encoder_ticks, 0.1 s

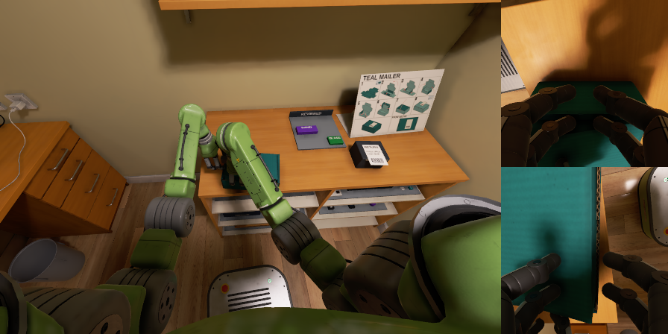R joints -26 -8 63 64 116 147 -23, 488 -22 864, 14 -2 -99, -96 22 -14, 41, tips 18 -31 146, 18 26 146, -18 27 146, -18 -35 146. L joints -10 14 52 41 65 -137 -129, 569 52 847, -4 -22 -98, 97 -25 2, 16, tips 19 16 146, 18 -16 147, -18 -17 146, -18 18 147. Torso joints 645. Base. Camera 96 -10 1481, 56 -8 -82, -15 -99 0
1755,1952,2763,2780,3364,3720,1789,41,18,-31,146,18,26,146,-18,27,146,-18,-35,146,1931,2207,2643,2516,2787,494,583,16,19,16,146,18,-16,147,-18,-17,146,-18,18,147,645,0,0,2048

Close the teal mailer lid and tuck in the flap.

1766,1972,2735,2752,3391,3721,1783,41,18,-29,146,18,28,146,-18,29,146,-18,-28,146,1926,2209,2620,2519,2766,511,574,17,19,16,146,18,-16,147,-18,-36,152,-18,31,151,642,0,0,2048
